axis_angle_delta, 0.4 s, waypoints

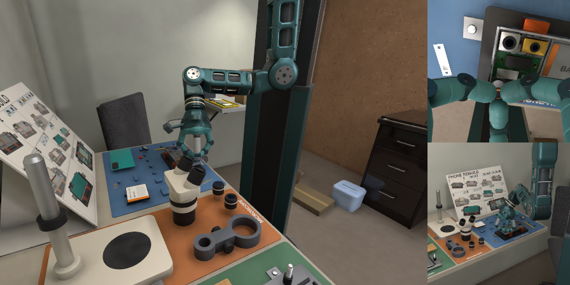R 255 -142 847, 0 0 -100, -78 -62 1, 7, tips 0 -12 136, 10 6 136, -10 6 136. Base. Camera 769 213 1160, -80 -46 -38, -50 86 2

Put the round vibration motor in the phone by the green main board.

position: 0.0 0.1 -0.2; rotation: 0.63 -0.50 -0.59 0.6; gripper: 0.0; thumb: 0.0 0.2 -0.1; index: -0.4 -0.2 -0.3; middle: 0.3 -0.2 -0.2
